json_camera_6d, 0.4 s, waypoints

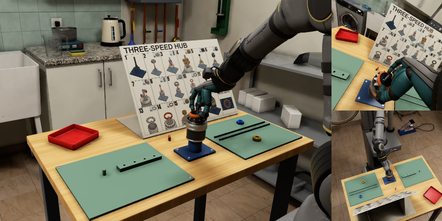R 82 11 850, -30 93 21, -34 -31 89, 24, tips 13 14 91, 13 64 92, 5 38 52. Base. Camera 422, 3 -93 -36
{"arm": {"position": [0.082, 0.011, 0.850], "rotation": [-0.893, -0.193, -0.407, -0.339, -0.308, 0.889], "gripper": 0.024, "thumb": [0.013, 0.014, 0.091], "index": [0.013, 0.064, 0.092], "middle": [0.005, 0.038, 0.052]}, "base": [0.000, 0.000, 0.000]}

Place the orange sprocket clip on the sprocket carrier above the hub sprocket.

{"arm": {"position": [0.082, 0.011, 0.850], "rotation": [-0.892, -0.194, -0.408, -0.339, -0.308, 0.889], "gripper": 0.026, "thumb": [0.013, 0.013, 0.091], "index": [0.013, 0.065, 0.092], "middle": [0.005, 0.038, 0.052]}, "base": [0.000, 0.000, 0.000]}
